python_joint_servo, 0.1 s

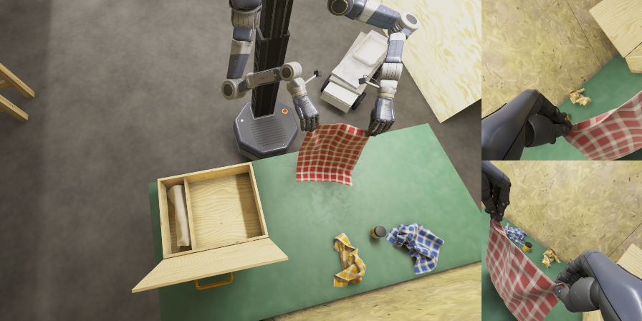R joints 24 40 -58 112 4 -78 40, 545 -45 1129, 39 14 -91, 91 11 40, 0, tips 15 48 122, 21 56 126, 3 55 124, -12 47 120, -28 52 109. L joints 55 76 -86 92 59 -36 26, 626 176 1128, 34 -22 -92, -87 31 -39, 0, tips 14 -47 124, 22 -53 127, 4 -51 126, -12 -43 120, -28 -49 109. Torso joints 697. Base. Camera 1000 -457 2060, -38 9 -92, 24 97 0
right.servo_j([0.423, 0.702, -1.018, 1.946, 0.078, -1.354, 0.705])
right.gripper.move(0.000)
right.move_thumb(0.015, 0.048, 0.122)
right.move_index(0.021, 0.056, 0.126)
right.move_middle(0.003, 0.055, 0.124)
right.move_ring(-0.012, 0.047, 0.120)
right.move_little(-0.028, 0.052, 0.109)
left.servo_j([0.963, 1.326, -1.495, 1.611, 1.023, -0.629, 0.447])
left.gripper.move(0.000)
left.move_thumb(0.014, -0.047, 0.124)
left.move_index(0.022, -0.053, 0.127)
left.move_middle(0.004, -0.051, 0.126)
left.move_ring(-0.012, -0.043, 0.120)
left.move_little(-0.028, -0.049, 0.109)
torso.move(0.697)
base.move(0.000, 0.000, 0.000)

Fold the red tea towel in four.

right.servo_j([0.324, 0.793, -0.960, 1.952, 0.105, -1.487, 0.762])
right.move_thumb(0.019, 0.073, 0.107)
right.move_index(0.020, 0.038, 0.117)
right.move_middle(0.004, 0.047, 0.120)
left.servo_j([0.945, 1.394, -1.449, 1.573, 1.119, -0.678, 0.416])
left.move_thumb(0.019, -0.082, 0.106)
left.move_index(0.018, -0.028, 0.115)
left.move_middle(0.005, -0.040, 0.120)
left.move_little(-0.028, -0.050, 0.109)
